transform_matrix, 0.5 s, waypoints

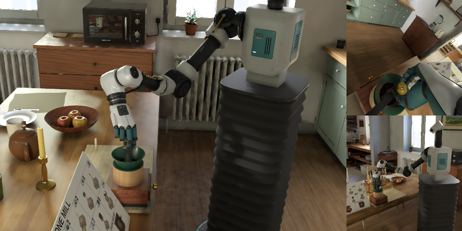R 566 -282 239, 1 0 -100, 52 85 1, 29, tips 15 23 124, 23 68 125, 6 66 125, -10 40 66, -21 39 59. Base. Camera 1534 464 902, -79 -46 -41, -52 85 4
matrix: -0.853 0.522 0.008 0.566 0.522 0.853 0.001 -0.282 -0.006 0.005 -1.000 0.239; gripper: 0.029; thumb: 0.015 0.023 0.124; index: 0.023 0.068 0.125; middle: 0.006 0.066 0.125; ring: -0.010 0.040 0.066; little: -0.021 0.039 0.059
base: 0.000 0.000 0.000

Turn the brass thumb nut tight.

matrix: -0.113 0.994 0.004 0.566 0.994 0.113 -0.001 -0.282 -0.001 0.004 -1.000 0.238; gripper: 0.010; thumb: 0.017 0.043 0.119; index: 0.023 0.058 0.123; middle: 0.006 0.058 0.122; ring: -0.010 0.040 0.062; little: -0.020 0.039 0.056
